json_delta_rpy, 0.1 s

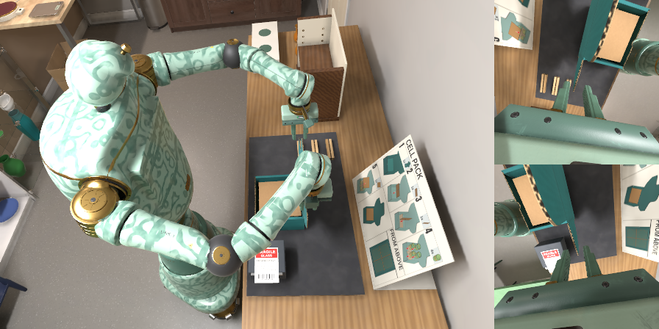R 536 -134 274, -1 5 -100, 100 0 -1, 26. L 530 132 276, 1 -6 -100, -100 -2 -1, 26. Base. Camera 472 -601 1158, -11 57 -81, 99 2 -12

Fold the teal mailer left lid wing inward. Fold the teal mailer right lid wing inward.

{"right": {"position": {"x": -0.6, "y": -0.1, "z": -10.0}}, "left": {"position": {"x": 1.3, "y": 2.1, "z": -10.0}}}
